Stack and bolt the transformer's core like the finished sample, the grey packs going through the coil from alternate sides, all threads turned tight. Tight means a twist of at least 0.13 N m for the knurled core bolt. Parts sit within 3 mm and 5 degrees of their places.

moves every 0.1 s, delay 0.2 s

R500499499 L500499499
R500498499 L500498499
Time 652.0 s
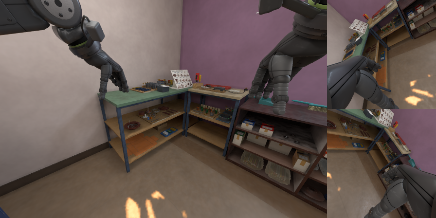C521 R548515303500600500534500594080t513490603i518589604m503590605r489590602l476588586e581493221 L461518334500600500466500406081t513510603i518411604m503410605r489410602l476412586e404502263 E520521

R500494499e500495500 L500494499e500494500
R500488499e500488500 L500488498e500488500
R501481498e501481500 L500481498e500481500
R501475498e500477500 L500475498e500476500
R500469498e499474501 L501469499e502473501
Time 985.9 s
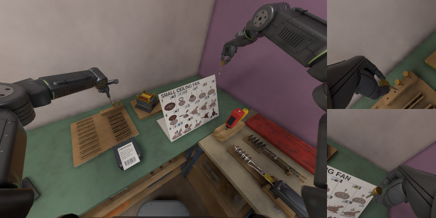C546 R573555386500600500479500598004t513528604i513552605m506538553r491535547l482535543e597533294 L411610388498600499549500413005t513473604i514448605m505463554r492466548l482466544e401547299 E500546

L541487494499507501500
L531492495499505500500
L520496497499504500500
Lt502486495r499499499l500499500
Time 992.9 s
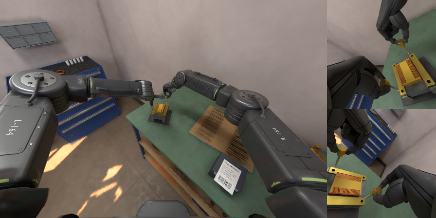C546 R505614390498600504428496570004t513528604i513552605m506538553r491535547l482535543e562562309 L481614372499600504502504400005t514473604i514448605m505462553r491464547l482465543e421545307 E500546

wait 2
R502498497
R503498497 L501500498
hold
R502499497
L501499498
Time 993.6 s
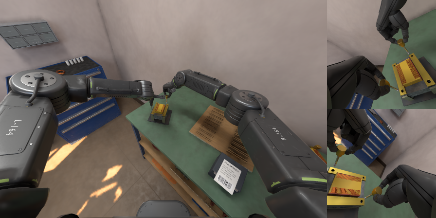C546 R505614390498600504428496570004t513528604i513552605m506538553r491535547l482535543e562562309 L481614372499600504502504400005t513473604i514449605m505462553r491464547l482465543e421545307 E500546

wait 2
R501500497 L501500498
R502502498499500500500 L502502498500501501500
R502504499 L503505498
R502506499498500500500 L504506499500501502500
R502506498 L504506499
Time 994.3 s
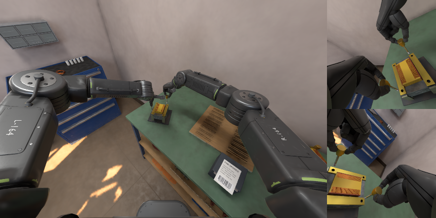C546 R505614390498600504428496570004t513528604i513552605m506538553r491535547l482535543e562562310 L481614372499600504501504400005t513473604i514449605m505462553r491464547l482465543e421545307 E500546

R502506497 L503505499
R502505497 L502505498
R501505497 L502505498
R501504497 L501505498
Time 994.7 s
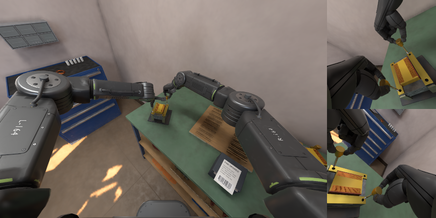C546 R505616391498600502428498570004t513528604i513552605m506538553r491535547l482535543e560564309 L481616372497600504500504400005t513473604i514449605m505462553r491464547l482465543e423546307 E500546

R501504497 L501504499
R501504497 L501504498
R501505497 L501504498
R501506497 L501505498
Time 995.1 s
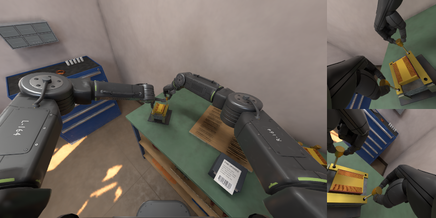C546 R505618391498600502428498570004t513528604i513552605m506538553r491535547l482535543e560565309 L482618372497600504501504400005t513473604i514449605m505462553r491464547l482465543e423547307 E500546

R501506497 L500506498
R501506497 L500506499e503503501
R501506497 L501506499
R501506496 L501506499
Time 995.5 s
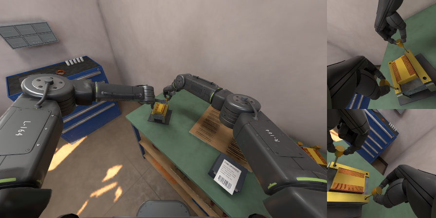C546 R505620391498600502428498570004t513528604i513552605m506538553r491535547l482535543e559566309 L482620372497600504501504400005t513473604i514449605m505462553r491464547l482465543e423548308 E500546

R502506496 L501507498
R502506496 L501507498
R502506497 L501507498
R501506497 L501506498
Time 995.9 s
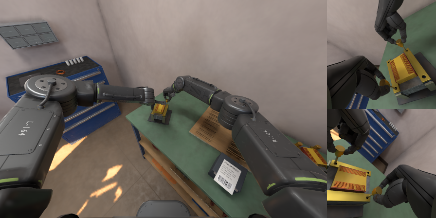C546 R505623391498600502428498570004t513528604i513552605m506538553r491535547l482535543e558567309 L481622372497600504500504400005t513473604i514449605m505462553r491464547l482465543e424549308 E500546

R501506497 L501506498
R501506497 L501506499
R501506497 L501506499
R501506497 L500506499
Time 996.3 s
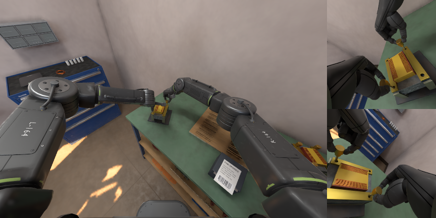C546 R505625391498600502428498570004t513528604i513552605m506538553r491535547l482535543e558569309 L481625371497600504501504400005t513473604i514449605m505462553r491464547l482465543e424551308 E500546

R501506496 L500507498
R501506496 L500507498
R501506496 L501507498
R501505497 L501506499
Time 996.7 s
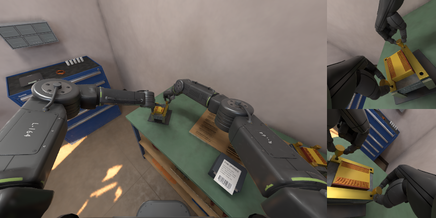C546 R505628391498600502428498570004t513528604i513552605m506538553r491535547l482535543e556570309 L481627372497600504500504400005t513473604i514449605m505462553r491464547l482465543e424552308 E500546

L501506499
hold
R501499496 L500498498
hold
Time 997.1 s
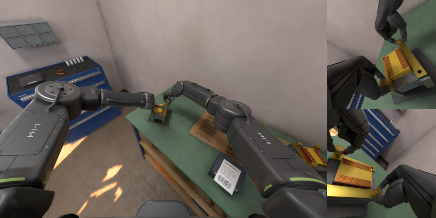C546 R505630391498600502428498570005t513527604i513551605m506538553r491535547l482535543e555571309 L481630372497600504500504400005t513473604i514448605m505462553r491464547l482465543e425554308 E500546

hold
hold
hold
hold
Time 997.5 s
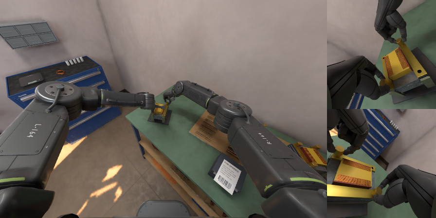C546 R505630391498600502428498570005t513527604i513551605m506538553r491535547l482535543e556571308 L481630371497600504500504400005t513472604i514448605m505462553r491464547l482465543e425554308 E500546

L501500499
hold
L501503499
L501503499501499500500
